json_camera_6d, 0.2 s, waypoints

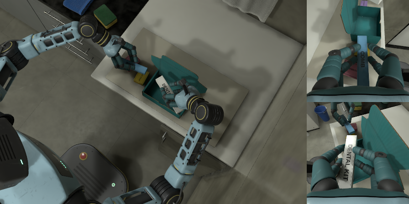R 73 -52 1113, -44 -40 80, 81 -57 16, 19, tips 19 -39 131, 19 -4 122, -19 -3 124, -19 -45 132. L -80 -163 1215, 71 50 50, -43 87 -26, 15, tips 19 30 131, 19 -1 127, -19 -8 129, -19 33 131. Base. Camera 2045, 0 -29 -96
{"right": {"position": [0.073, -0.052, 1.113], "rotation": [-0.389, -0.719, -0.577, 0.809, -0.566, 0.159], "gripper": 0.019, "thumb": [0.019, -0.039, 0.131], "index": [0.019, -0.004, 0.122], "middle": [-0.019, -0.003, 0.124], "ring": [-0.019, -0.045, 0.132]}, "left": {"position": [-0.080, -0.163, 1.215], "rotation": [0.559, 0.027, -0.829, -0.428, 0.866, -0.260], "gripper": 0.015, "thumb": [0.019, 0.030, 0.131], "index": [0.019, -0.001, 0.127], "middle": [-0.019, -0.008, 0.129], "ring": [-0.019, 0.033, 0.131]}, "base": [0.000, 0.000, 0.000]}

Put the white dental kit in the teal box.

{"right": {"position": [0.055, -0.057, 1.155], "rotation": [-0.504, -0.631, -0.590, 0.656, -0.724, 0.213], "gripper": 0.019, "thumb": [0.019, -0.039, 0.131], "index": [0.019, -0.004, 0.122], "middle": [-0.019, -0.006, 0.123], "ring": [-0.019, -0.042, 0.132]}, "left": {"position": [-0.080, -0.163, 1.215], "rotation": [0.560, 0.026, -0.828, -0.428, 0.865, -0.262], "gripper": 0.015, "thumb": [0.019, 0.030, 0.131], "index": [0.019, -0.001, 0.127], "middle": [-0.019, -0.003, 0.127], "ring": [-0.019, 0.028, 0.130]}, "base": [0.000, 0.000, 0.000]}
